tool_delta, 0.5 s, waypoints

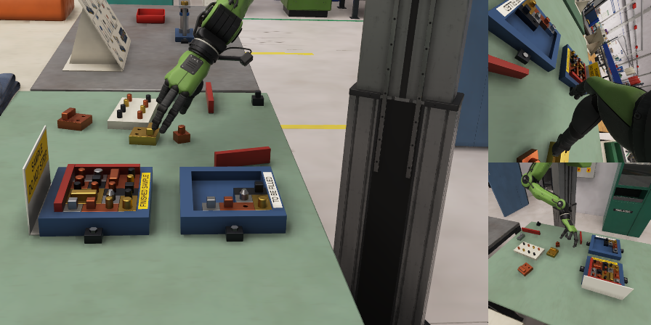R -133 473 1338, -39 91 13, -32 -1 -95, 96, tips 15 -12 123, 23 106 124, 6 106 125, -10 40 66. Base. Camera 558, 1 39 92, 100 -4 0

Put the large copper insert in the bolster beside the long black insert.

R501502499500500500500t500500500i500500500m500499500r500500500 B476501442
